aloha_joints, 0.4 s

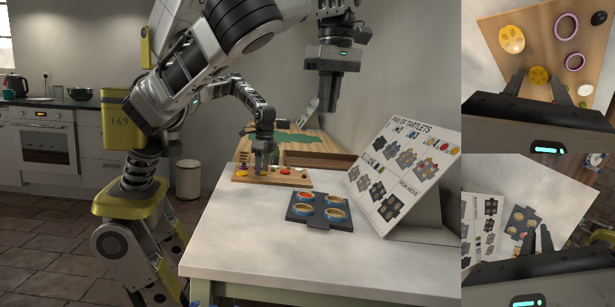R joints 131 42 -104 92 -59 104 -67, 420 -207 313, 0 0 -100, -89 -45 0, 12. L joints 108 58 -123 127 -93 70 37, 341 221 32, 0 0 -100, 50 86 0, 54. Torso joints 379. Base. Camera 219 -833 362, 0 97 -25, 100 1 5
[1.890, 1.004, -2.143, 2.223, -1.616, 1.228, 0.652, 0.49, 2.294, 0.740, -1.809, 1.613, -1.034, 1.807, -1.164, 0.11, 0.379, 0.000, 0.000, 0.000]

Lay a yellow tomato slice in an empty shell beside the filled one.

[1.887, 1.005, -2.140, 2.224, -1.618, 1.230, 0.653, 0.32, 2.294, 0.741, -1.810, 1.614, -1.035, 1.806, -1.164, 0.11, 0.379, 0.000, 0.000, 0.000]
